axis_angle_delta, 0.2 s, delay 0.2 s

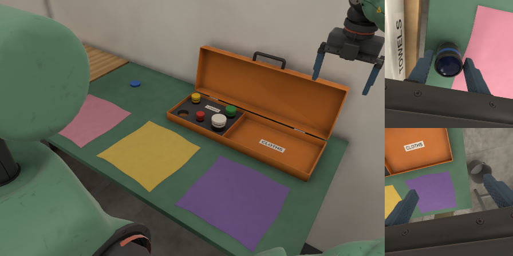R 732 -265 340, 0 0 -100, 0 -100 0, 110. L 561 693 46, 0 0 -100, 0 -100 0, 52. Camera -16 -333 714, 64 44 -63, 57 -82 1

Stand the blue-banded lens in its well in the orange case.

right rotation: 0.73 -0.68 -0.03 0.1
left position: 0.0 -0.1 0.0; rotation: -0.67 0.74 0.02 0.1; gripper: 4.3
